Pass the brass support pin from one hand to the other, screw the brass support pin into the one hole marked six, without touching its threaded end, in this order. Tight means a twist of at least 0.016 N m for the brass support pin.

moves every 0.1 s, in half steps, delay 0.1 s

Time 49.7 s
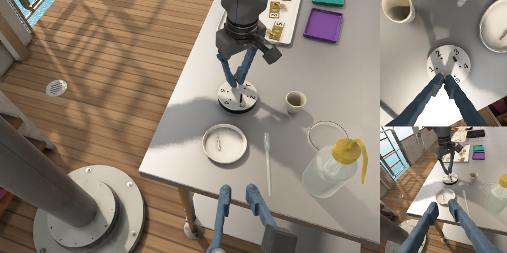C559 R513614286499550587600500501022e431598224 L521652370499600500406499465004e455572419

L500500500499652498500
L500500500499650498500
L500500500498650501500
L500500500500652500500
L499500498500652500500
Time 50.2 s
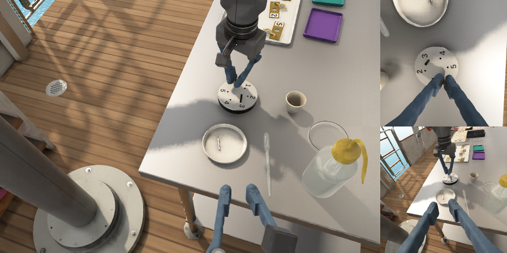C559 R513614286499550587600500501022e431598224 L521652370500600500428500569004e455570419

L499500498500626500500
L500500500500576500500
L500500500500532500500
hold
hold
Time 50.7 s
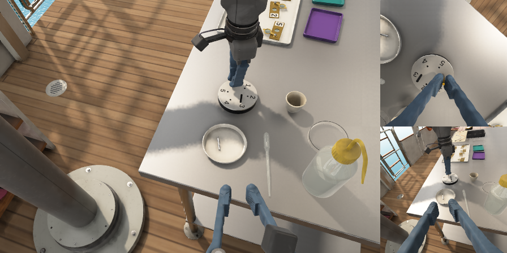C559 R513614286499550587600500501022e431598224 L521652370500600500487500599004e455568418

hold
L500500500500500500510
L500500500500500500503
L500500500500474500500
L500500500500426500500
L500500500500382500500
L500500500500358500500
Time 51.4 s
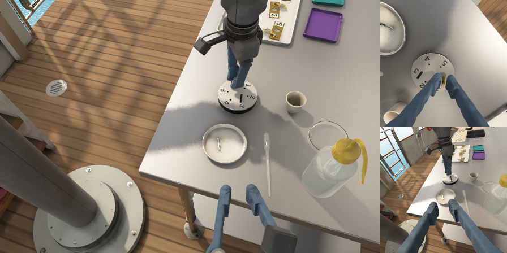C559 R513614286499550587600500501022e431598224 L521652370500600500464500593008e455569418

L500498500500350500500
L500500500501348502500
L500500500501348502500e499518503
L500500500500350500500
L500500500502350499500
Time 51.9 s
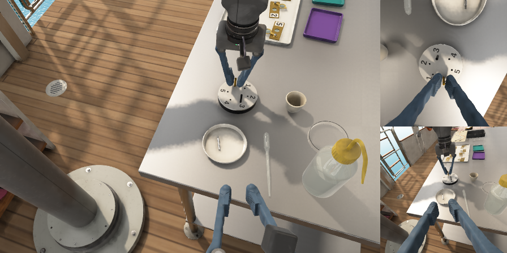C559 R513614286499550587600500501022e431598224 L521652370499600500401499510008e455571418

L500500500502350499500
L500500500500348500500
L500502500500348500500
L500500500500348500500
L500500500503348501500
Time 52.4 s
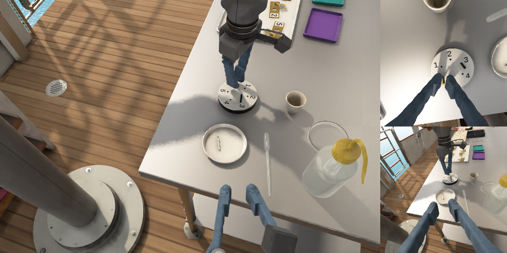C559 R513614286499550587600500501022e431598224 L521652370500600499447499415008e454574419

L500500500501348502500
L500500500502350499500
L500500500500350500500e497524503
L500500500502350499500
L500500500500348500500
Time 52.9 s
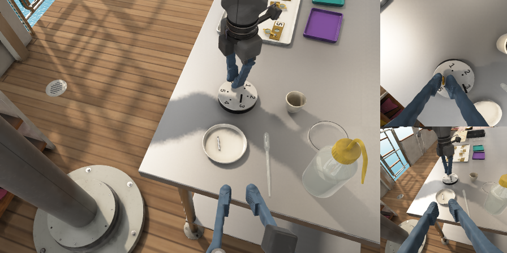C559 R513614286499550587600500501022e431598224 L521652370500600500552500415008e454577419

L500500500501348502500
L500500500501348502500
L500502500501348502500
L500500500502350499500
L500500500502350499500
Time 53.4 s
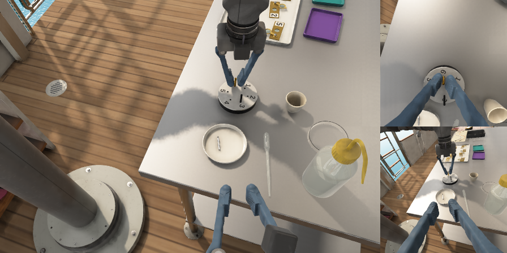C559 R513614286499550587600500501022e431598224 L521652370499600500599501510008e454582419

L500500500502350499500
L500500500500348500500
L500502500500374500492
L500500500500422500500
hold
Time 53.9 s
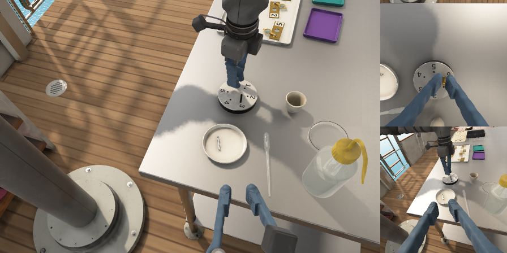C559 R513614286499550587600500501022e431598224 L521652370500600500547500588008e453586419

hold
hold
hold
L500500500500528500500
L500500500500574500500e502494499
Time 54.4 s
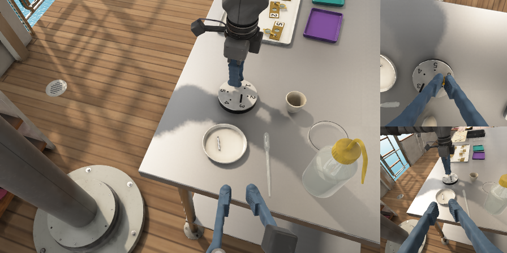C559 R513614286499550587600500501022e431598224 L521652370500600500534500594003e453587419

L500500500500618500500
L500500500500642500500
L500500500500650500500
L500500500500650500500
L500500500500650500500
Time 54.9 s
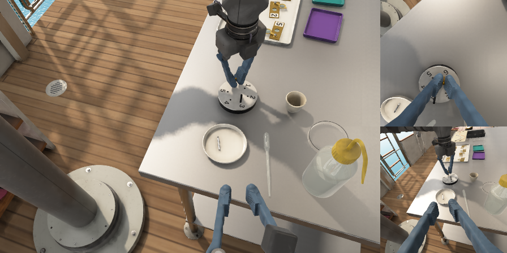C559 R513614286499550587600500501022e431598224 L521652370500600500595501532003e453584419

L500500500500650500500
L500500500500652500500
L500500500499652498500
L500500500499652498500
L500500500499650498500
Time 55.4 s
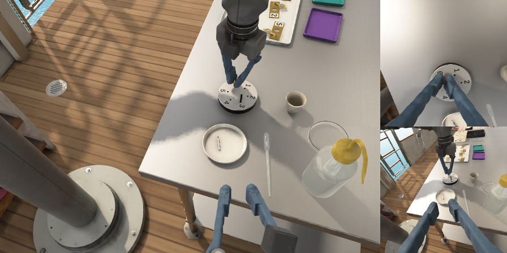C559 R513614286499550587600500501022e431598224 L521652370499600500571500429003e454578419

L500500500500650500500
L502500499500650500500
L502500499500652500500e501490497
L502500499498652501500
L502500499498652501500
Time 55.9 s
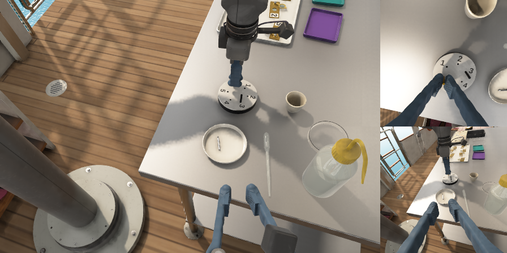C559 R513614286499550587600500501022e431598224 L521652370499600500468500405003e454575419

L502500499497652499500
L502500499499652498500
L500500500499652498500
L499500498500650500500
L499500498500650500500
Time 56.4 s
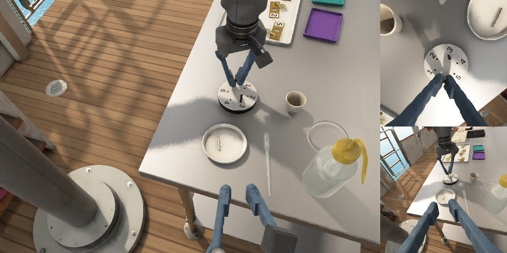C559 R513614286499550587600500501022e431598224 L521652370500600500401500488003e455572419

L499500498498650501500
L499500498498652501500
L499500498500652500500
L499500498500652500500
L499500498500624500500
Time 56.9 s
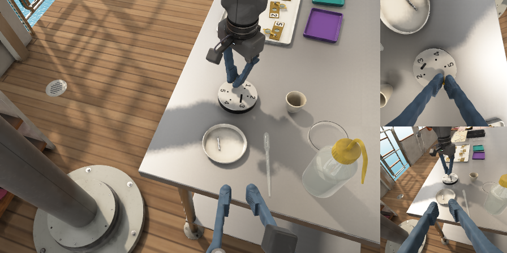C559 R513614286499550587600500501022e431598224 L521652370500600500445500584003e455569418

L499500498500576500500
L500500500500532500500
hold
hold
hold
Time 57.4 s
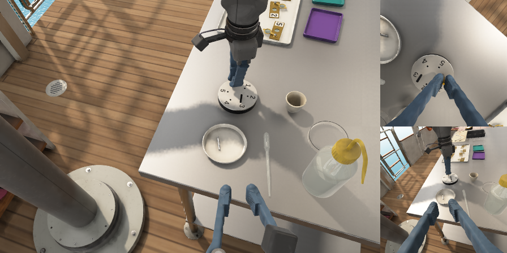C559 R513614286499550587600500501022e431598224 L521652370499600500487500599003e455568417

L500500500500500500510
L500500500500500500503
L500500500500474500500
L500500500500426500500
L500500500500382500500e498514505
L500500500500358500500
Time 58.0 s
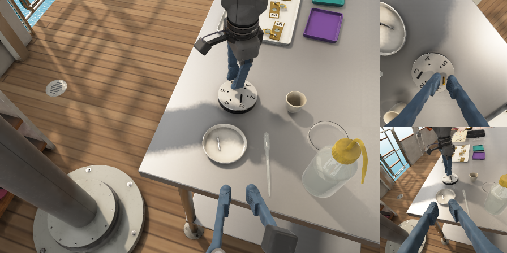C559 R513614286499550587600500501022e431598224 L521652370499600500473500596014e455568417

L500502500500350500500
L500500500502348499500
L500500500502348499500
L500500500500350500500
L500500500500350500500
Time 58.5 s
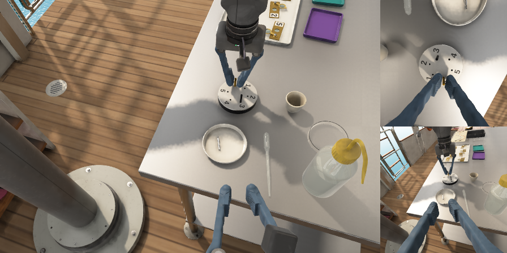C559 R513614286499550587600500501022e431598224 L521652370500600500402500521008e455571418

L500500500500350500500
L500500500501348502500
L500500500500348500500
L500500500500348500500e499520503
L500500500502350499500e497522503
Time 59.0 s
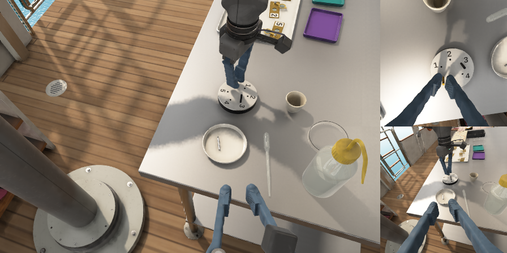C559 R513614286499550587600500501022e431598224 L521652370499600500447499415008e455573419

L501500502503348501500
L501502502503348501500
L500500500500348500500
L500500500500350500500
L498500501500350500500
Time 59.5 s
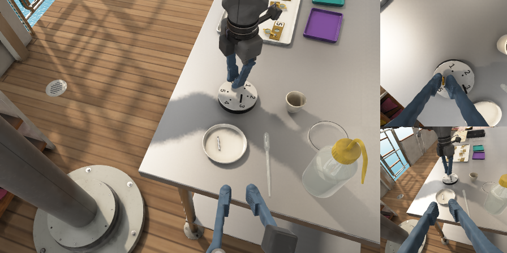C559 R513614286499550587600500501022e431598224 L521652370499600500543500410008e454577419

L500500500503350501500
L500500500503348501500
L500502500500348500500
L500502500500348500500
L500500500500350500500
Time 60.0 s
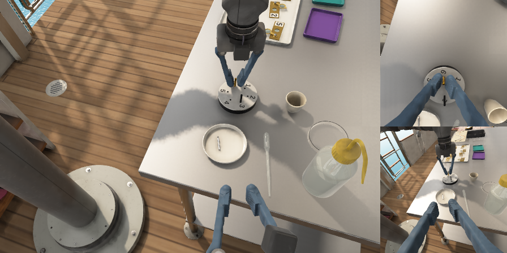C559 R513614286499550587600500501022e431598224 L521652370500600500599500510008e454581419

L499500498501350502500e497528493
L500500500501348502500
L500500500501374502492
L500500500502422499500
hold
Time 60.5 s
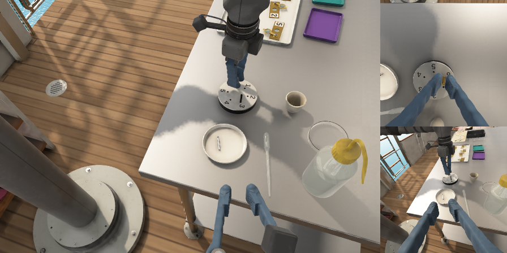C559 R513614286499550587600500501022e431598224 L521652370499600499541501591008e453586419

hold
hold
hold
L500500500498528501500
L500500500498574501500
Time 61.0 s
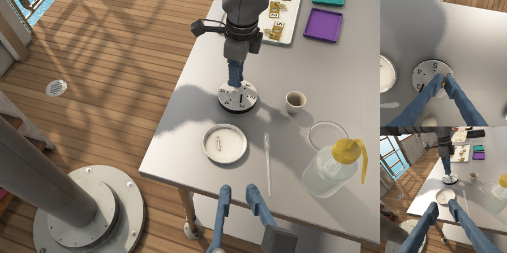C559 R513614286499550587600500501022e431598224 L521652370500600500534500594004e453587419

L500500500500618500500
L500500500500642500500
L500500500500650500500
L500500500500650500500
L500500500499650498500
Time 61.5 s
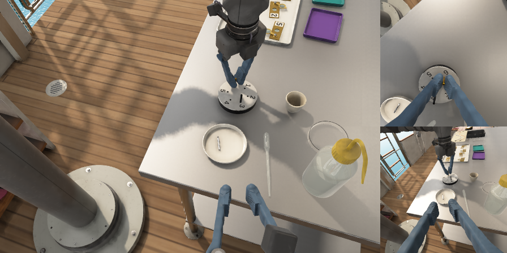C559 R513614286499550587600500501022e431598224 L521652370499600500595501533003e454583419

L500500500499650498500
L500500500500652500500
L500500500500652500500
L500500500500652500500
L500500500499650498500
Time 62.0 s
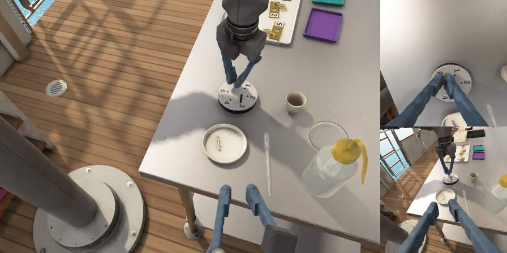C559 R513614286499550587600500501022e431598224 L521652370499600500578501438003e454578419

L500500500499650498500e501490502
L500500500497652499500
L500500500498652501500
L500500500500652500500
L500500500500650500500
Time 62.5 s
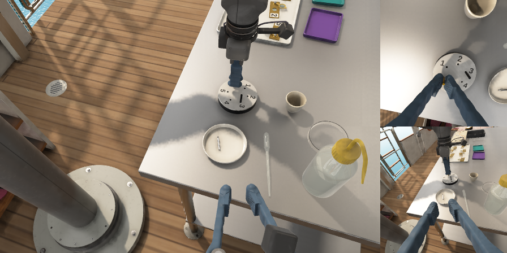C559 R513614286499550587600500501022e431598224 L521652370499600500468499405003e454575419

L500500500500650500500
L500500500498650501500
L500500500497652499500
L500500500497652499500
L500500500500652500500
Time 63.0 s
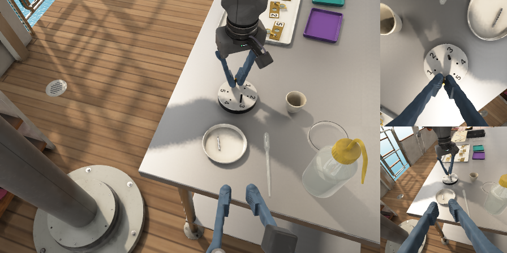C559 R513614286499550587600500501022e431598224 L521652370499600500401499487003e455572419

L500500500500652500500
L500500500500652500500
L500500500500650500500
L500500500500650500500
L500500500500624500500
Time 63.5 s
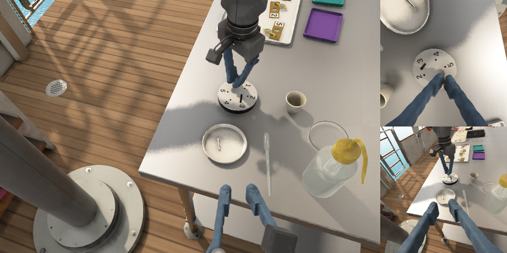C559 R513614286499550587600500501022e431598224 L521652370499600500436500577003e455569418

L500500500500578500500
hold
hold
hold
hold
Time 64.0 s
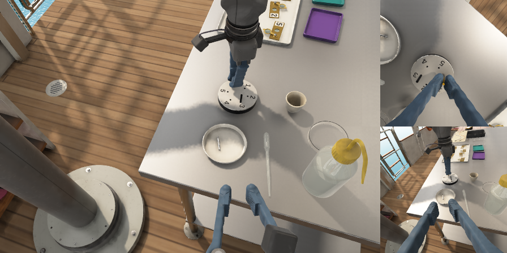C559 R513614286499550587600500501022e431598224 L521652370500600500487500599003e455568417

L500500500500500500510
L500500500500500500503
L500500500500474500500
L500500500500426500500e500512504
L500500500500382500500
L500500500500358500500
L500500500500350500500
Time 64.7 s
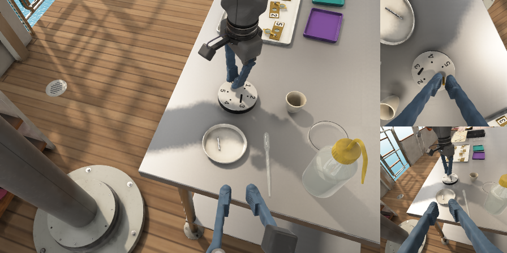C559 R513614286499550587600500501022e431598224 L521652370499600500446500584008e455569418

L500500500500348500500
L500500500500348500500
L500500500500348500500
L500500500502350499500
L500500500502350499500
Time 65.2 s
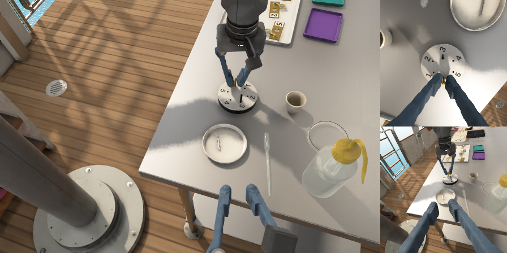C559 R513614286499550587600500501022e431598224 L521652370499600500401499488008e455571419

L500500500502350499500
L500500500500348500500
L500500500500348500500e499520503
L500500500500348500500
L500500500500348500500
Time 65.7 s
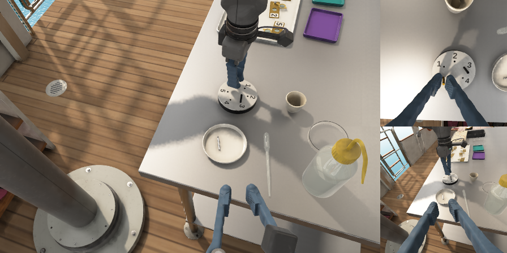C559 R513614286499550587600500501022e431598224 L521652370500600500467500406008e455574419

L500500500500348500500
L500500500501350502500
L500500500501350502500
L500502500503350501500
L500502500502348499500
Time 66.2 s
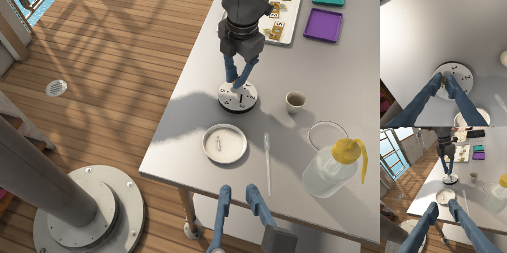C559 R513614286499550587600500501022e431598224 L521652370499600499570500429008e454578419

L500500500502348499500
L500500500500348500500e497526499
L500500500500350500500e497528497
L500500500501350502500
L500500500501348502500
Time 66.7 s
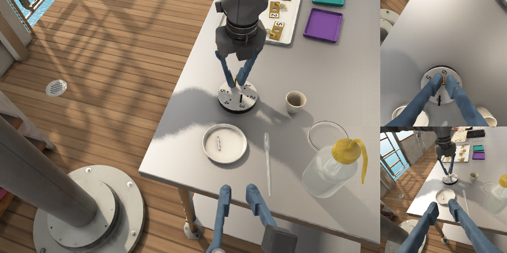C559 R513614286499550587600500501022e431598224 L521652370500600500595500532008e454582419

L500500500500348500500
L500502500500376500492
L500500500500424500500
hold
hold
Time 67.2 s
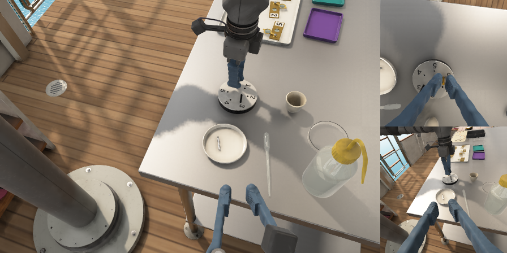C559 R513614286499550587600500501022e431598224 L521652370500600499536501593006e453587419

L500500500500498500500
hold
L500500500500526500500
L500500500500574500500
L500500500500618500500
L500500500500642500500
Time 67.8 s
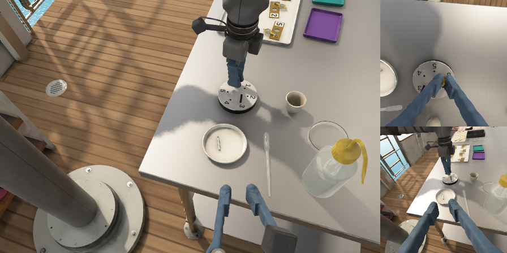C559 R513614286499550587600500501022e431598224 L521652370499600500547501588003e453586419

L500500500500650500500
L500500500499652498500
L500500500499652498500
L500500500499650498500
L500500500500650500500
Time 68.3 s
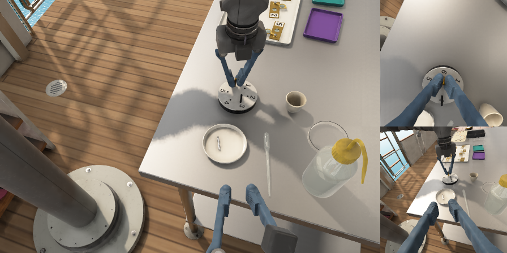C559 R513614286499550587600500501022e431598224 L521652370499600499600501499003e454581419

L500500500500650500500
L500500500500652500500
L500500500499652498500e501488502
L500500500499652498500
L500500500497650499500
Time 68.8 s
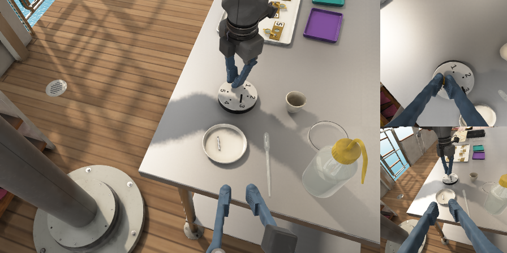C559 R513614286499550587600500501022e431598224 L521652370499600500544500410003e454576419

L502500499498650501500
L502500499500650500500
L502500499499652498500
L502500499499652498500
L502500499497652499500
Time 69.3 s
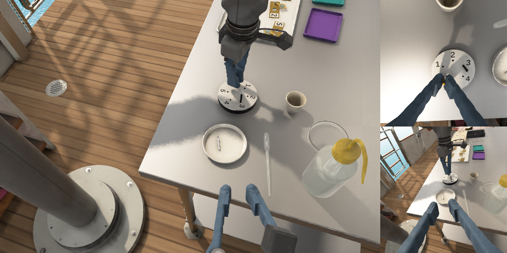C559 R513614286499550587600500501022e431598224 L521652370499600500439500421003e455573419

L500500500500652500500
L500500500500652500500
L500500500500652500500
L499500498500650500500
L499500498500650500500
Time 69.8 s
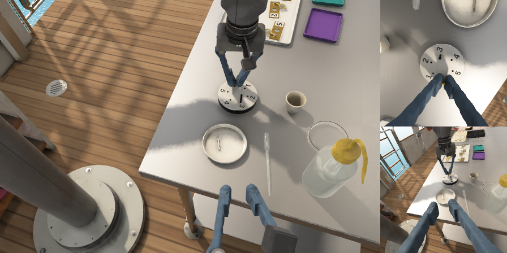C559 R513614286499550587600500501022e431598224 L521652370500600500402500521003e455570418

L500500500500650500500
L500500500498652501500
L500500500498626501500
L502500499500578500500
hold
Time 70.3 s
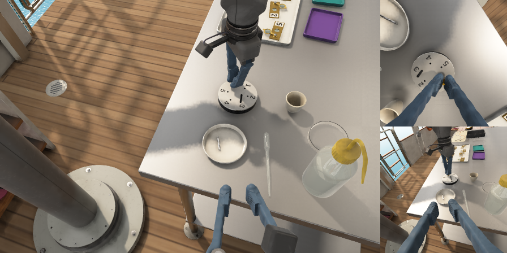C559 R513614286499550587600500501022e431598224 L521652370499600500473500596004e455568418

hold
L500500500
hold
hold
L500500500500512500500
L500500500500522500500
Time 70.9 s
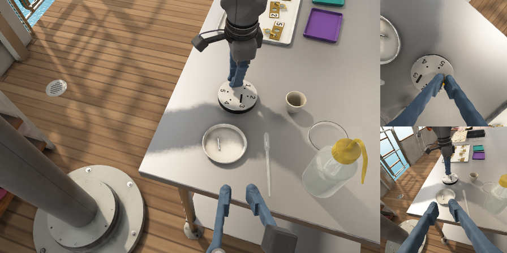C559 R513614286499550587600500501022e431598224 L521652370500600500487500599003e455568417

L500500500500520500500
hold
L500500500500504500500
hold
hold
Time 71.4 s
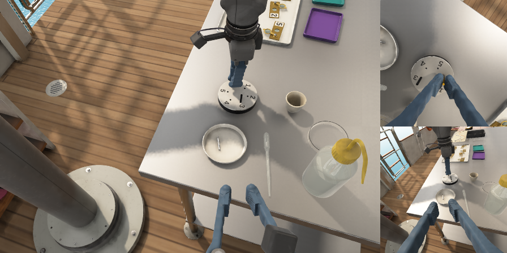C559 R513614286499550587600500501022e431598224 L521652370500600500497500600003e455567417

L500500500500500500510
L500500500500500500506
hold
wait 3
L500498500
L500482500
